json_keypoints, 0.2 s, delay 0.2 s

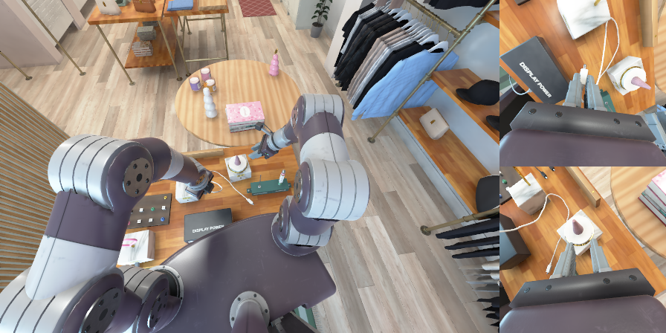R 436 -235 983, 40 47 -79, 77 -64 1, 30. L 350 11 993, 21 -3 -98, 62 -77 16, 12. Base. Camera 3 -28 1669, 47 -20 -86, -40 -92 0
{"right": {"points": [388.0, -292.0, 1077.0, 417.0, -219.3, 982.6, 455.4, -251.6, 982.9]}, "left": {"points": [324.0, 14.5, 1110.1, 359.5, -1.2, 995.5, 339.7, 23.2, 990.4]}, "base": [0.0, 0.0, 0.000]}

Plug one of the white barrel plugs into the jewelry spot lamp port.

{"right": {"points": [388.1, -291.9, 1076.9, 417.2, -219.4, 982.5, 455.5, -251.7, 982.8]}, "left": {"points": [329.7, 52.7, 1102.3, 363.4, 27.5, 989.5, 356.3, 45.8, 985.1]}, "base": [0.1, 0.1, 0.000]}
